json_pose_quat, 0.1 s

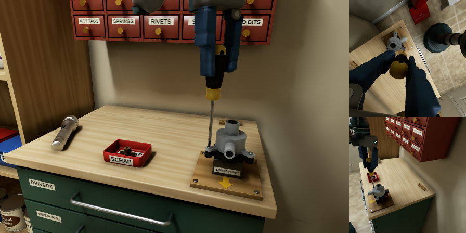R 398 -423 234, -7 -4 -100, -37 93 -1, 31. Camera 15 -307 284, 93 -13 -34, -13 -99 3
{"arm": {"position": [0.398, -0.423, 0.234], "rotation": [0.037, 0.189, -0.981, 0.015], "gripper": 0.031}}

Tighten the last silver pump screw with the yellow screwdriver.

{"arm": {"position": [0.404, -0.422, 0.233], "rotation": [0.030, 0.036, -0.999, 0.009], "gripper": 0.000}}
